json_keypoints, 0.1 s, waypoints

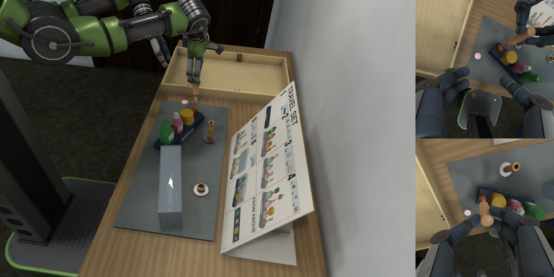R 540 222 189, -1 -7 -100, -10 -99 7, 11, tips 0 -14 145, 12 15 146, -12 14 146. L 421 285 204, 41 -12 -90, 21 -95 22, 50, tips 0 34 145, 12 -33 147, -12 -33 147. Base. Camera 653 -553 713, -5 69 -72, 99 13 5
{"right": {"points": [541.1, 230.6, 308.9, 541.8, 237.3, 188.1, 538.7, 206.6, 190.3], "thumb": [0.0, -13.7, 144.5], "index": [11.5, 15.1, 146.1], "middle": [-11.5, 13.5, 146.2]}, "left": {"points": [371.4, 298.5, 312.2, 427.9, 251.4, 211.2, 413.4, 317.8, 196.2], "thumb": [0.0, 33.8, 145.4], "index": [11.5, -32.9, 146.7], "middle": [-11.5, -33.0, 146.6]}, "base": [0.0, 0.0, 0.000]}

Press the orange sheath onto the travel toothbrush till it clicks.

{"right": {"points": [540.0, 230.9, 301.4, 540.2, 232.2, 181.0, 538.2, 212.4, 182.4], "thumb": [0.0, -5.7, 141.5], "index": [11.5, 6.1, 143.1], "middle": [-11.5, 5.8, 143.6]}, "left": {"points": [371.3, 298.1, 312.3, 427.8, 251.4, 211.3, 413.6, 317.1, 196.4], "thumb": [0.0, 33.1, 145.0], "index": [11.5, -32.2, 146.2], "middle": [-11.5, -32.8, 146.7]}, "base": [0.6, 0.5, 0.000]}
